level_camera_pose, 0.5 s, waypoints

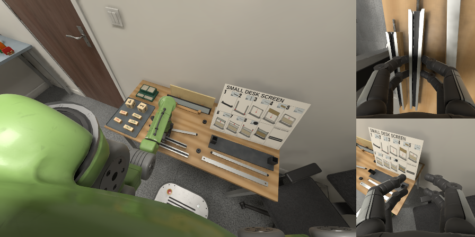R 627 439 110, -7 64 77, 100 0 8, 37, tips 18 -27 146, 18 26 147, -18 26 147, -18 -26 147. L -89 773 348, -13 95 -29, 38 32 87, 19, tips 19 17 146, 18 -17 146, -18 -18 145, -18 17 146. Base. Camera 1542, 0 85 53, 100 0 0
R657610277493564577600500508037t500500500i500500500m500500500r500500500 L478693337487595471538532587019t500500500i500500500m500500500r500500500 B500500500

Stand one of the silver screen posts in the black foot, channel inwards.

R657610277494564577600500508037 L483687336491595470531532589004t500480491i500529486m500529487r500472486
